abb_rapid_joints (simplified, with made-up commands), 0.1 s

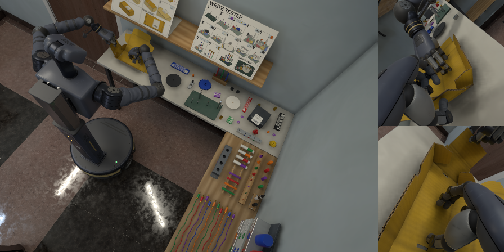R joints 58 28 -63 86 78 -63 -41, 566 -36 818, 14 0 -99, 10 99 2, 54, tips 15 13 125, 23 80 126, 7 83 125, -10 41 66, -22 39 59. L joints 65 50 -69 91 117 -55 -70, 547 136 883, 17 -28 -95, 4 96 -27, 16, tips 17 -25 107, 17 -68 108, 6 -44 71, -10 -41 62, -22 -40 56. Torso joints 632. Base. Camera -424 -790 2324, 42 9 -90, 44 -89 12
T_ROB_R: MoveAbsJ [57.8,27.8,-62.7,85.7,78.0,-62.6,-40.9], v10, fine, tool0;
T_ROB_R: g_MoveTo 54.0;
T_ROB_R: Set_thumb [14.9,12.7,124.6];
T_ROB_R: Set_index [23.5,80.4,125.6];
T_ROB_R: Set_middle [6.8,83.0,125.0];
T_ROB_R: Set_ring [-9.7,40.6,66.2];
T_ROB_R: Set_little [-21.6,38.6,59.4];
T_ROB_L: MoveAbsJ [64.7,49.9,-69.3,90.7,117.2,-55.5,-70.1], v10, fine, tool0;
T_ROB_L: g_MoveTo 15.5;
T_ROB_L: Set_thumb [16.9,-25.3,106.6];
T_ROB_L: Set_index [17.3,-67.9,107.8];
T_ROB_L: Set_middle [6.3,-43.8,71.4];
T_ROB_L: Set_ring [-10.1,-41.4,61.6];
T_ROB_L: Set_little [-21.7,-39.7,56.0];
Set_torso [631.5];
Set_base [0.0,0.0,0.0];

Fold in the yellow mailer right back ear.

T_ROB_R: MoveAbsJ [57.2,27.4,-63.5,84.5,77.4,-62.4,-41.7], v100, fine, tool0;
T_ROB_R: g_MoveTo 61.5;
T_ROB_R: Set_thumb [15.9,9.7,125.0];
T_ROB_R: Set_index [25.5,89.4,125.6];
T_ROB_R: Set_middle [7.1,82.5,125.4];
T_ROB_R: Set_ring [-9.8,40.7,66.2];
T_ROB_R: Set_little [-21.4,38.6,59.2];
T_ROB_L: MoveAbsJ [63.3,51.7,-66.3,91.0,120.7,-55.5,-72.9], v150, fine, tool0;
T_ROB_L: g_MoveTo 25.7;
T_ROB_L: Set_thumb [15.8,-18.9,107.5];
T_ROB_L: Set_index [16.8,-75.7,107.8];
T_ROB_L: Set_middle [6.3,-43.8,73.1];
T_ROB_L: Set_ring [-10.1,-41.7,63.1];
T_ROB_L: Set_little [-21.2,-40.2,57.3];
Set_torso [630.7];
